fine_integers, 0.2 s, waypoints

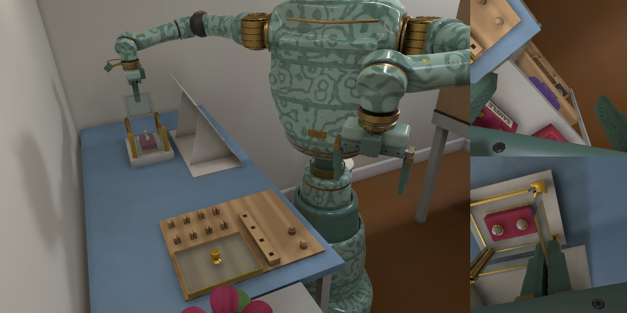R 148 -729 200, 0 0 -100, -66 -75 0, 2. L 499 209 275, 0 0 -100, 0 100 0, 110. Base. Camera 1140 288 685, -75 -44 -49, -48 88 -6
14779,-72924,20030,-29394,11018,-63,210,49900,20897,27526,11,-31379,-15,11000,0,0,0

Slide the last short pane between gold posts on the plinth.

14761,-72875,19939,-29395,11016,-73,10,49912,20924,27517,12,-31378,-11,11000,0,3,-2
